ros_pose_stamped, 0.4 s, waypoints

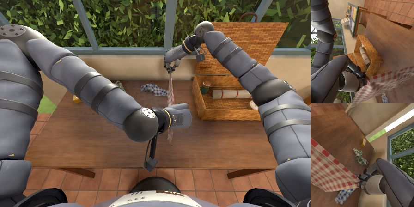R 642 -80 325, 22 -1 -98, 1 100 0, 0, tips 16 44 124, 23 53 126, 5 48 126, -12 47 121, -27 49 109. L 357 -76 324, 64 -1 -77, 1 100 -1, 0, tips 13 -41 124, 21 -49 125, 4 -48 126, -12 -47 122, -27 -49 109. Base. Head 0 52. Camera 126 0 707, 62 0 -79, 0 -100 0
right_pose: {position: {x: 0.6423, y: -0.0804, z: 0.3251}, orientation: {x: 0.006, y: 0.994, z: -0.002, w: 0.109}}
right_gripper: {position: 0.0000}
right_thumb: {thumb_x: 0.0155, thumb_y: 0.0442, thumb_z: 0.1242}
right_index: {index_x: 0.0227, index_y: 0.0526, index_z: 0.1264}
right_middle: {middle_x: 0.0047, middle_y: 0.0476, middle_z: 0.1255}
right_ring: {ring_x: -0.0122, ring_y: 0.0467, ring_z: 0.1214}
right_little: {little_x: -0.0272, little_y: 0.0492, little_z: 0.1091}
left_pose: {position: {x: 0.3573, y: -0.0762, z: 0.3235}, orientation: {x: 0.001, y: 0.941, z: -0.003, w: 0.340}}
left_gripper: {position: 0.0000}
left_thumb: {thumb_x: 0.0129, thumb_y: -0.0412, thumb_z: 0.1245}
left_index: {index_x: 0.0213, index_y: -0.0492, index_z: 0.1252}
left_middle: {middle_x: 0.0043, middle_y: -0.0480, middle_z: 0.1258}
left_ring: {ring_x: -0.0121, ring_y: -0.0467, ring_z: 0.1218}
left_little: {little_x: -0.0274, little_y: -0.0488, little_z: 0.1091}
base: {forward: 0.0000, left: 0.0000, turn_left: 0.000}
head: {pan: 0.001, tilt: 0.907}

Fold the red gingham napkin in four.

right_pose: {position: {x: 0.6425, y: -0.0805, z: 0.3188}, orientation: {x: 0.006, y: 0.994, z: -0.002, w: 0.109}}
right_thumb: {thumb_x: 0.0170, thumb_y: 0.0601, thumb_z: 0.1173}
right_index: {index_x: 0.0195, index_y: 0.0389, index_z: 0.1211}
right_middle: {middle_x: 0.0049, middle_y: 0.0419, middle_z: 0.1225}
right_little: {little_x: -0.0276, little_y: 0.0495, little_z: 0.1091}
left_pose: {position: {x: 0.3564, y: -0.0764, z: 0.3173}, orientation: {x: 0.002, y: 0.941, z: -0.004, w: 0.340}}
left_gripper: {position: 0.0004}
left_thumb: {thumb_x: 0.0167, thumb_y: -0.0607, thumb_z: 0.1167}
left_index: {index_x: 0.0199, index_y: -0.0389, index_z: 0.1211}
left_middle: {middle_x: 0.0047, middle_y: -0.0424, middle_z: 0.1231}
left_little: {little_x: -0.0273, little_y: -0.0486, little_z: 0.1091}
